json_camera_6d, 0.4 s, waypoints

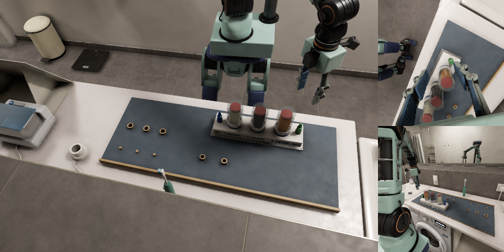R 383 -112 887, 10 58 81, 42 71 -57, 62. Base. Camera 914, -9 -58 -81
{"arm": {"position": [0.383, -0.112, 0.887], "rotation": [0.901, -0.398, 0.173, 0.422, 0.707, -0.567], "gripper": 0.062}, "base": [0.000, 0.000, 0.000]}

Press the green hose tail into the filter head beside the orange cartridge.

{"arm": {"position": [0.387, -0.157, 0.883], "rotation": [0.829, -0.499, 0.253, 0.550, 0.644, -0.532], "gripper": 0.100}, "base": [0.000, 0.000, 0.000]}
